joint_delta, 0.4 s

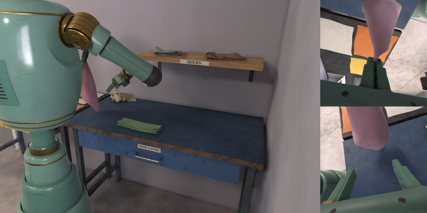R joints 43 42 -57 99 105 -67 -31, 441 -93 977, 6 70 -71, 100 -8 0, 72. L joints 110 11 -115 88 137 -111 18, 460 106 1117, -1 37 -93, -100 -2 0, 3. Torso joints 440. Base. Camera -701 -826 1390, 87 34 -36, 37 -93 2

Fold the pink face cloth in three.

L507499499494514495506501 B500500500
